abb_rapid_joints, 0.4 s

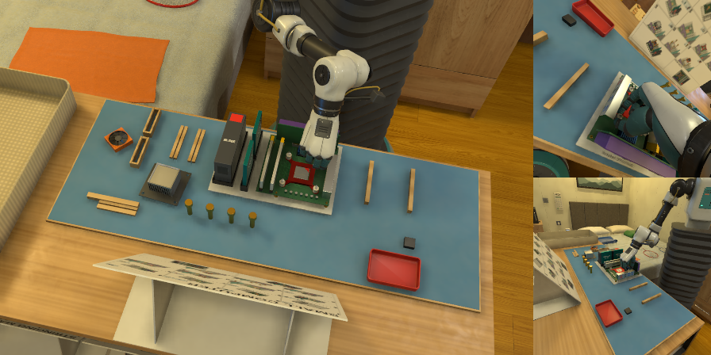R joints -5 20 111 -1 -85 45, 382 -367 50, -11 8 -99, 76 -64 -14, 2, tips 15 35 124, 16 59 125, 6 44 71, -10 41 63, -21 39 57. Torso joints 454. Base. Camera 967 -887 1113, -47 30 -83, 47 88 5
MoveAbsJ [-4.5,20.1,111.2,-0.6,-85.4,45.0], vmax, fine, tool0;
g_MoveTo 2.0;
Set_thumb [14.9,34.5,124.3];
Set_index [15.7,58.9,125.0];
Set_middle [5.9,44.0,71.4];
Set_ring [-10.3,41.0,62.9];
Set_little [-21.3,39.3,56.6];
Set_torso [454.1];
Set_base [0.0,0.0,0.0];

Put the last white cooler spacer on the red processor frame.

MoveAbsJ [-4.5,20.1,111.2,-0.6,-85.3,45.0], vmax, fine, tool0;
g_MoveTo 2.8;
Set_thumb [14.8,32.9,124.4];
Set_index [15.7,59.5,125.0];
Set_middle [5.8,43.6,71.6];
Set_ring [-10.5,41.2,62.8];
Set_little [-20.9,39.2,56.4];
